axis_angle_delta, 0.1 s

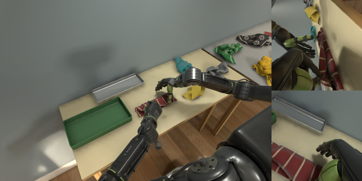R 492 -19 840, -1 26 -97, 100 -1 -1, 94, tips 15 -8 124, 21 101 125, 4 101 125, -13 102 122, -27 97 106. L 460 104 836, 83 0 -56, -9 99 -14, 0, tips 12 -42 122, 17 -53 124, 7 -45 63, -10 -43 56, -22 -41 51. Base. Camera 53 390 1515, 59 -32 -74, -50 -87 -2

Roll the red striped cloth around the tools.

right position: -0.2 -0.1 -0.5; rotation: -0.23 -0.63 0.74 0.7; gripper: 9.6; thumb: 0.0 -0.1 0.0; index: 0.0 0.1 0.0; middle: 0.0 0.1 0.0; ring: 0.0 0.1 0.0; little: -0.1 0.4 -0.2
left position: 0.0 0.0 0.0; gripper: 0.0; thumb: 0.5 -2.1 -0.9; index: 0.4 2.1 -1.0; middle: 0.0 0.1 0.1; ring: 0.0 0.0 0.0; little: 0.0 0.0 0.0
base: 0.0 0.0 0.0
